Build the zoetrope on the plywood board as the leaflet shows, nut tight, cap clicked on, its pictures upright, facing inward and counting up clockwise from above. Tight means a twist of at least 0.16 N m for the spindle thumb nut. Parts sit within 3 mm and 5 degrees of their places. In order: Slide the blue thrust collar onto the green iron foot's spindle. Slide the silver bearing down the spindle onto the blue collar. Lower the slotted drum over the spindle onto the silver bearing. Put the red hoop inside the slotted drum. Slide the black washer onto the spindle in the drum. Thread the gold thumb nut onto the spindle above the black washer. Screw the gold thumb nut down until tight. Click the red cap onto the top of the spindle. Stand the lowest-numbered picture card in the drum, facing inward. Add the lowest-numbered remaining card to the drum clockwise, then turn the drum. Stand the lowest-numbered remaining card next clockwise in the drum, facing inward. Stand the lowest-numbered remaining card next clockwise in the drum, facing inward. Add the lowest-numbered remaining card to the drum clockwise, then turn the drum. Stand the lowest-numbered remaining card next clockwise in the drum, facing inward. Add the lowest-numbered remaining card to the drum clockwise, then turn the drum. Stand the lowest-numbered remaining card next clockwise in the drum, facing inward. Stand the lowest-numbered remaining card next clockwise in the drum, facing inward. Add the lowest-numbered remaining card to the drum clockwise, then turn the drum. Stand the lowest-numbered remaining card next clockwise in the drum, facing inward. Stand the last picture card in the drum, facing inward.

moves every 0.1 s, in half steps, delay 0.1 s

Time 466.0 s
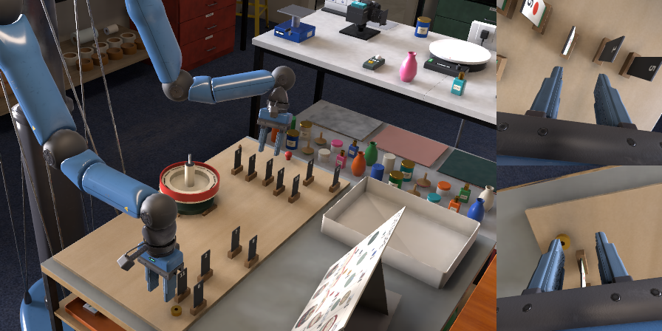C533 R465749501500600500420500560040e405689553 L531744650487594468407500538041e460700672

hold
R536520492
R565536487
R550524490
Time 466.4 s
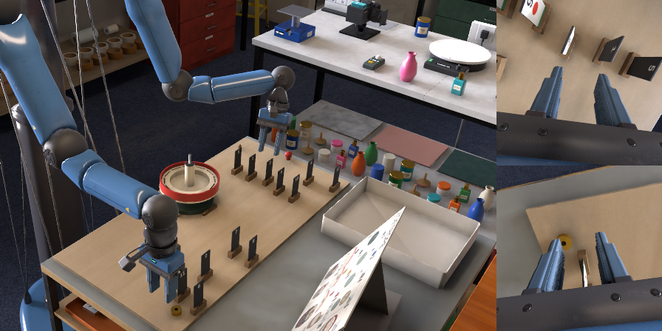C533 R468752500500600500420500560040e407687551 L531744650487594468407500538041e459700672

hold
hold
hold
hold
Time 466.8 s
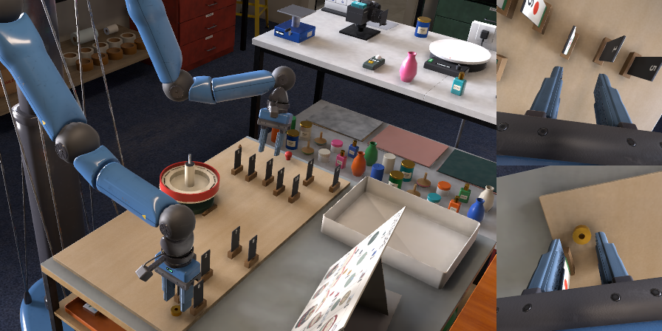C533 R475755499500600500420499560040e414681548 L531744650487594468407500538041e459700672

R500500500
R502506500500502500500
R500518502500510500500
R497528504498512500500
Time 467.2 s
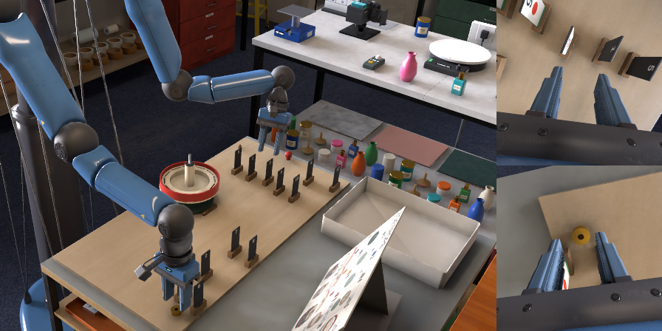C533 R475755499500600500421500561040e414681548 L531744650487594468407500538041e459700672

R498534502498508500500
R498532502
R500522500
R500514500
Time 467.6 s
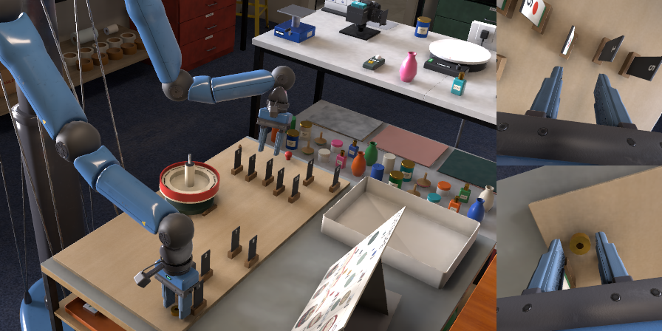C533 R474762499500600500424500566040e415680547 L531744650487594468407500538041e459700672

hold
hold
R500498500500500500460
hold
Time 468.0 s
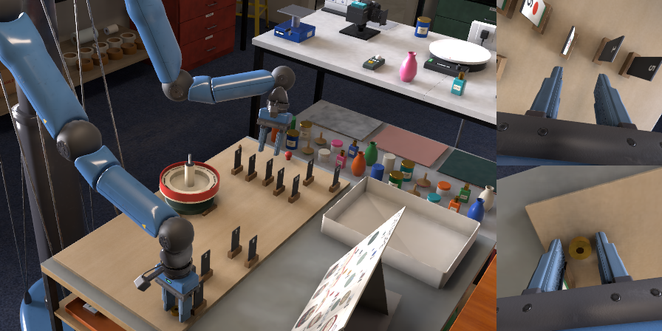C533 R474764499500600500424500566040e415679547 L531744650487594468407500538041e459700672

hold
hold
hold
hold
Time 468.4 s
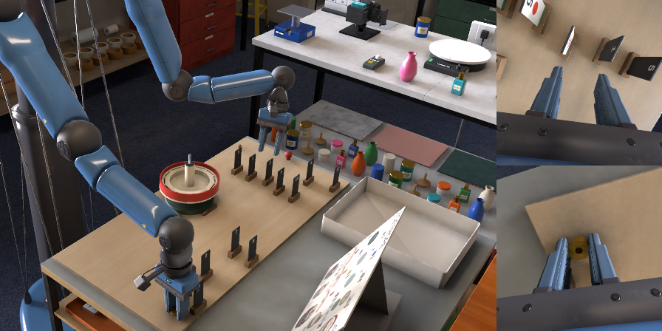C533 R474764499500600500424500566025e415679547 L531744650487594468407500538041e459700672

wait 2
R500472500
R500440500
R498420502
R498414502
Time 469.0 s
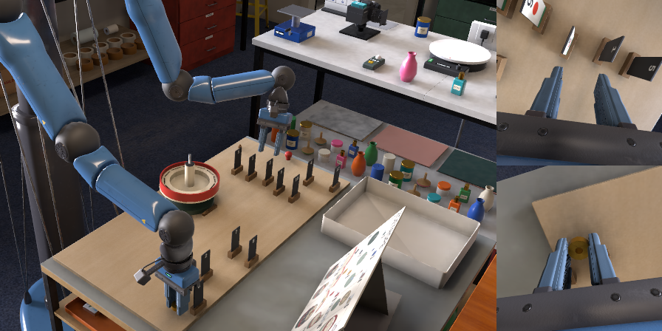C533 R475757499500600499424501566025e413681548 L531744650487594468407500538041e459700672

R498430502
R500452500
R500476500
hold
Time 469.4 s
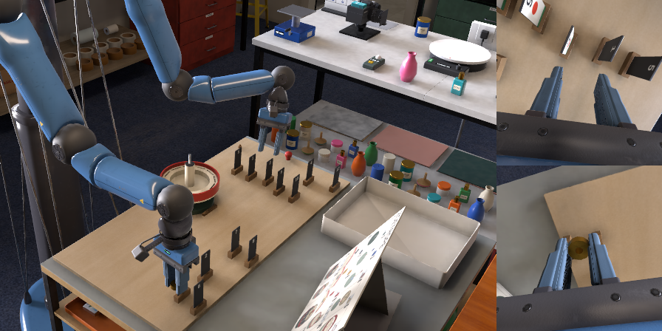C533 R474742499500600499424500566025e412683550 L531744650487594468407500538041e459700672

R500498500
hold
hold
hold
hold
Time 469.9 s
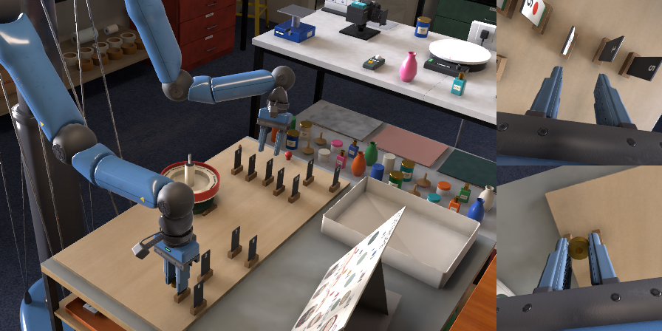C533 R474741499500600500424500566025e412683549 L531744650487594468407500538041e459700672

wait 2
R498498502 B496500500
B484500500
B469500500
B456500500
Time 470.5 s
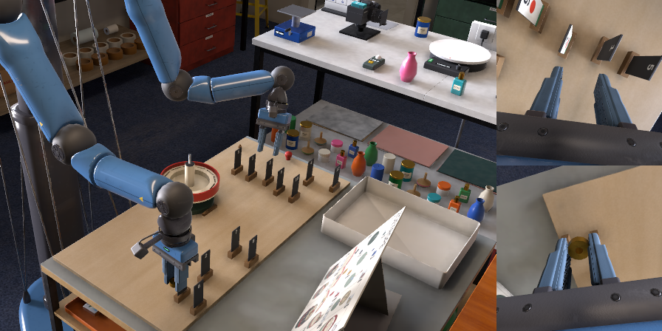C533 R473742500499600500424500566025e409683551 L530745651487594468407500538041e457700673

B449500500
B447500500
B453500500
B464500500
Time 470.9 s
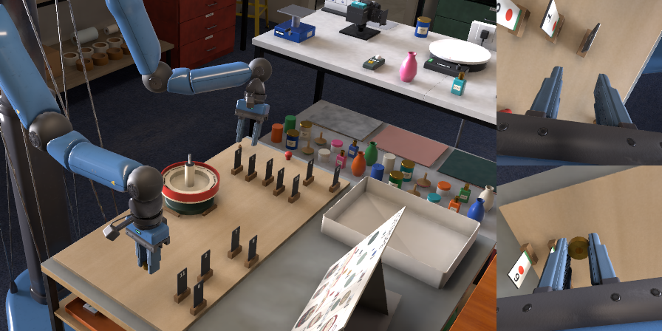C533 R454741515500600499424500566025e392683564 L511744665488594468407501538041e440700686

B479500500
hold
hold
hold
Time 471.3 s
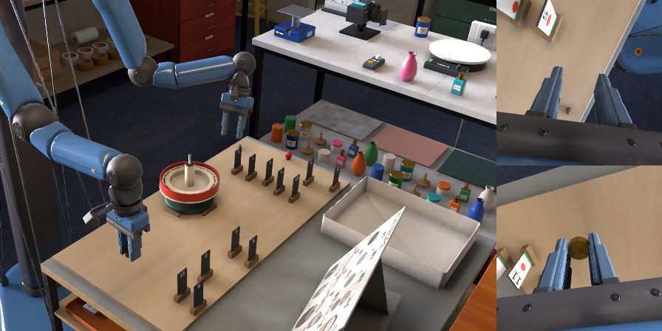C533 R445741521500600499424501566025e384683571 L502744672488594468407501537041e431700693

R500500500
hold
hold
hold
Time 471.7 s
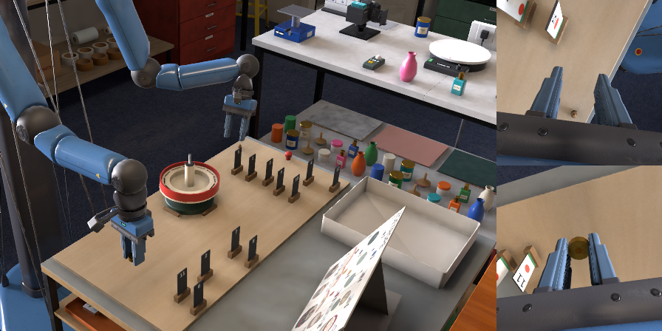C533 R447742520500600500424500566025e384683570 L504744670487594468407500538041e432700692

hold
hold
hold
R506492527500484500500
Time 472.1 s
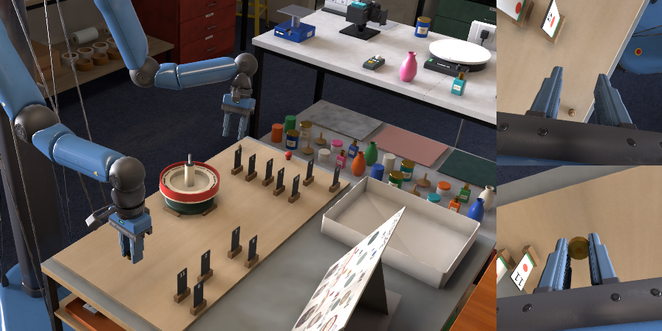C533 R447741520500600500424500566025e384683571 L504744671487594468407500538041e432700692

R511482557500468500500
R515476582500454500500
R520472595500444500500
R524470599498440498500
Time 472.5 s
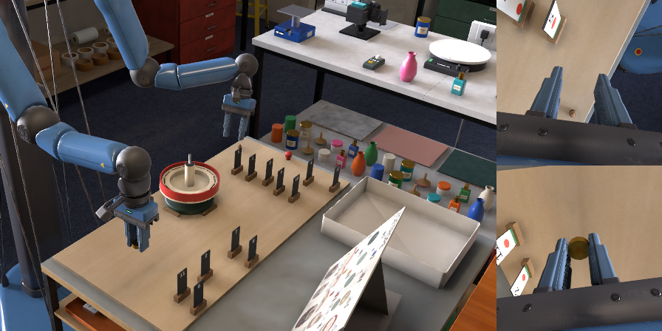C533 R449738531500600499412500547025e383686576 L503744671487594468407500538041e432700692

R526470598498440498500
R524470597500440498500
R524468597500440498500
R522468599498440498500
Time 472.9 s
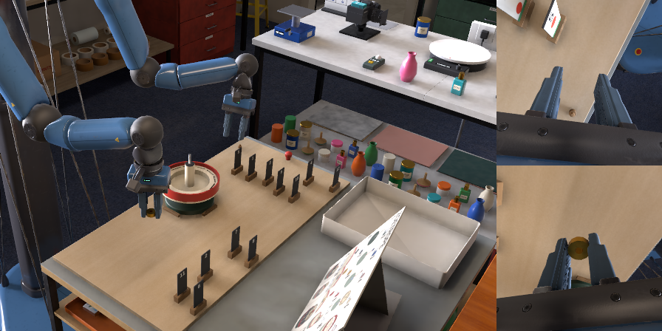C533 R455732553502600498400502502025e383691587 L504744671487594468407500538041e432700692

R523468601498440498500
R523472601498442498500
R525476602498442498500
R525480602498440498500
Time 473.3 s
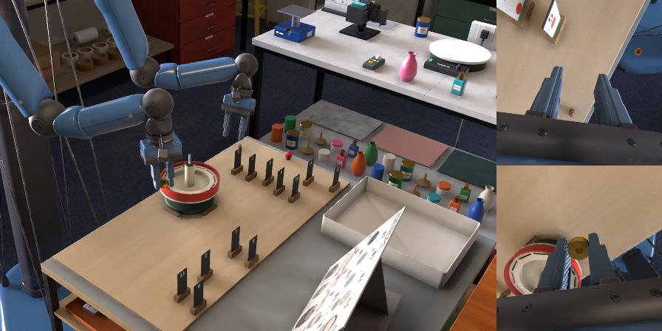C533 R460725575505600498410503457025e384692596 L503744671487594468407500538041e432700692

R523484601500440498500
R523490601500440500500
R522496599500442502500
R516502584499452506500
